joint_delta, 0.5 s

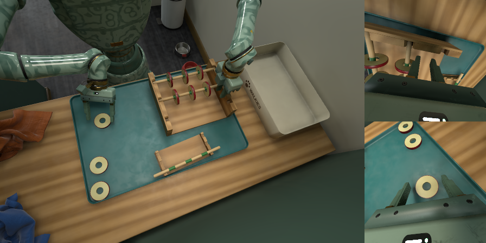R joints 103 27 -112 121 79 -118 -16, 527 -143 840, 65 -28 -71, -39 -92 0, 80. L joints 114 54 -104 88 123 -97 -26, 584 342 907, 9 0 -100, 100 2 9, 25. Torso joints 222. Base. Camera 843 -2 1527, -28 22 -93, 34 93 12

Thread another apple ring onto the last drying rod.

R499500500500498501499500 L414336546289329673434500 B500500500
